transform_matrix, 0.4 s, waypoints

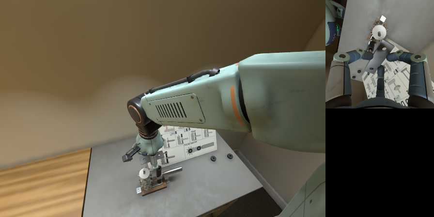R 313 148 1083, 2 0 -100, 100 1 2, 32, tips 0 -25 133, 19 14 132, -19 15 132. Base. Camera 55 184 1534, 74 -24 -63, -30 -95 0
matrix: -0.006 1.000 0.024 0.313 1.000 0.006 0.001 0.148 0.001 0.024 -1.000 1.083; gripper: 0.032; thumb: 0.000 -0.025 0.133; index: 0.019 0.014 0.132; middle: -0.019 0.015 0.132
base: 0.000 0.000 0.000

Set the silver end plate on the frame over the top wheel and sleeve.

matrix: -0.006 1.000 0.020 0.298 1.000 0.005 0.012 0.157 0.012 0.020 -1.000 1.051; gripper: 0.017; thumb: 0.000 -0.017 0.130; index: 0.016 0.008 0.130; middle: -0.017 0.008 0.129
